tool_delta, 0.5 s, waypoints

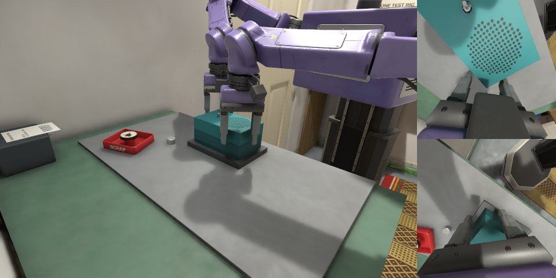R 36 242 708, 0 100 0, 100 0 1, 62. L 77 241 533, -1 100 0, 100 1 1, 62. Base. Camera 325, 1 42 91, 100 -2 0

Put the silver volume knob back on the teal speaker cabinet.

R487462449500500479500 L503544435 B500500500
